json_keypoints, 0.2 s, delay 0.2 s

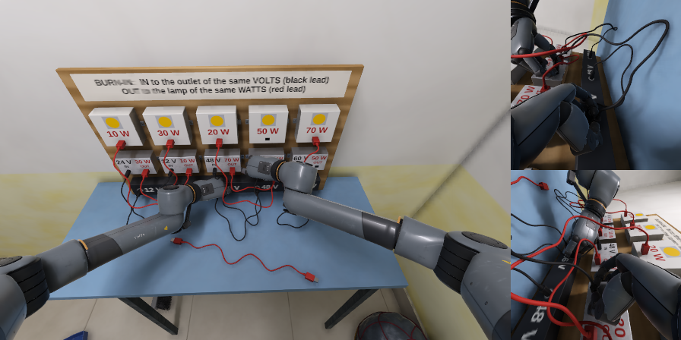R 663 15 179, 74 6 -67, 10 98 20, 2, tips 18 33 108, 25 57 108, 6 45 64, -14 43 56. L 654 155 73, 68 3 -73, -24 95 -18, 1, tips 16 -33 107, 25 -57 109, 6 -45 63, -14 -42 57. Base. Camera 124 3 727, 70 2 -71, 3 -100 0
{"right": {"points": [574.6, 7.4, 260.2, 661.9, 4.2, 177.1, 664.0, 25.4, 181.4], "thumb": [18.0, 32.6, 107.8], "index": [24.8, 56.7, 108.3], "middle": [5.6, 44.8, 63.8], "ring": [-13.6, 43.1, 56.5]}, "left": {"points": [572.8, 151.5, 161.2, 651.7, 165.3, 71.3, 656.7, 145.3, 75.1], "thumb": [15.8, -33.4, 107.0], "index": [24.8, -56.8, 109.3], "middle": [5.6, -45.1, 63.4], "ring": [-13.5, -42.3, 57.0]}, "base": [0.0, 0.0, 0.000]}

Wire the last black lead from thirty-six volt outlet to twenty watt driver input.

{"right": {"points": [573.3, 7.3, 260.0, 659.3, 2.1, 175.4, 661.8, 27.7, 180.5], "thumb": [17.9, 29.0, 107.8], "index": [24.9, 60.2, 108.5], "middle": [5.6, 44.8, 64.0], "ring": [-13.4, 42.5, 57.3]}, "left": {"points": [573.3, 151.2, 159.7, 650.7, 170.4, 68.6, 658.5, 139.9, 74.4], "thumb": [17.2, -26.2, 108.3], "index": [25.9, -66.6, 109.2], "middle": [5.6, -44.5, 74.0], "ring": [-13.3, -40.8, 66.6]}, "base": [0.4, 0.0, -0.001]}
